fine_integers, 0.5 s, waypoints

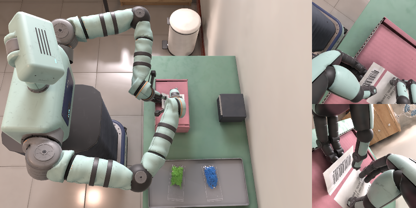R 525 68 102, 18 3 -98, 1 100 3, 39, tips 13 13 104, 18 65 106, 4 66 105. L 475 72 114, 85 -3 -52, 51 -20 84, 16, tips 13 -27 104, 17 -56 105, 4 -54 105. Camera 421 -373 1152, 1 38 -93, 100 -2 1
52542,6820,10182,172,29626,416,3946,1258,1325,10423,1824,6469,10558,357,6593,10522,47479,7187,11403,17888,14385,9690,1558,1260,-2661,10431,1725,-5605,10452,447,-5352,10496

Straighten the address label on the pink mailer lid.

52555,6794,9949,181,29643,462,4082,1630,1221,10523,1769,6522,10559,354,6574,10518,47084,7216,11461,17893,14393,9686,1396,1273,-2682,10434,1734,-5294,10537,398,-5248,10514
